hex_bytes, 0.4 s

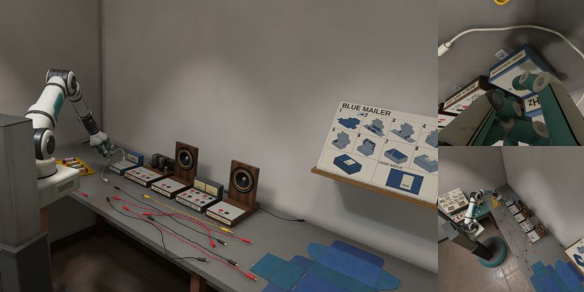R -577 675 1781, 39 90 18, 59 -39 71, 24, tips 0 22 112, 16 -5 146, -16 -16 86, -10 13 147, -16 -5 147. Base. Camera 787, 3 30 95, 100 -9 0

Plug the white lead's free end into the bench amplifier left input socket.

7A66DF7468FC79E466D31800800800800800800800800800800800800800800800800800800
